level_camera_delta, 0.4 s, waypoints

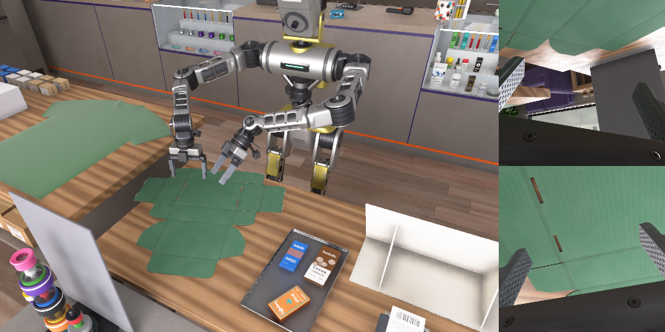R -262 800 1076, -1 100 -9, 98 0 -17, 110. L -139 735 976, -60 66 -45, 33 -30 -89, 110. Base. Camera 892, -3 58 81, 100 4 0

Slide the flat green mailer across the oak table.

R500500500 L554545516554431491500 B500500500
